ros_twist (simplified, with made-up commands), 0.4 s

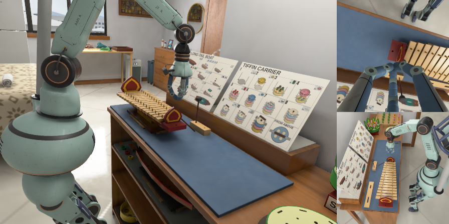R 395 -176 224, 0 0 -100, 25 97 0, 0, tips 0 -6 146, 8 4 146, -7 5 146. Base. Camera -130 -968 501, 49 80 -34, 87 -50 7

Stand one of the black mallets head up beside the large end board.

twist: {linear: {x: 0.019, y: 0.009, z: 0.004}, angular: {x: 0.00, y: 0.00, z: -0.02}}
gripper: {position: 0.000}
thumb: {thumb_x: 0.000, thumb_y: -0.011, thumb_z: 0.001}
index: {index_x: 0.008, index_y: 0.005, index_z: 0.001}
middle: {middle_x: -0.009, middle_y: 0.008, middle_z: 0.000}
cmd_vel: {linear: {x: 0.000, y: 0.000}, angular: {z: 0.000}}
